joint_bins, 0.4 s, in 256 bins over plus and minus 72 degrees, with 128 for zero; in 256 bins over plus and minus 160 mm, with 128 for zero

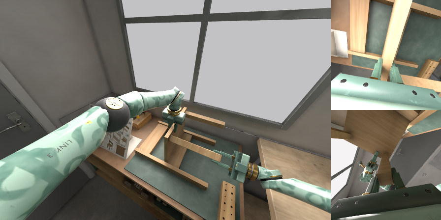R joints 39 65 -79 95 4 53 -21, 414 -206 262, 40 91 1, -69 31 -65, 32. L joints 93 -10 -117 36 -93 89 -7, 561 -11 275, 0 1 -100, -41 -91 0, 20. Torso joints 452. Base. Head 3 36. Camera 120 5 734, 80 5 -59, 6 -100 0

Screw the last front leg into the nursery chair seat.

145 128 105 127 140 132 204 49 128 128 128 128 128 128 128 0 128 128 128 128 128 128
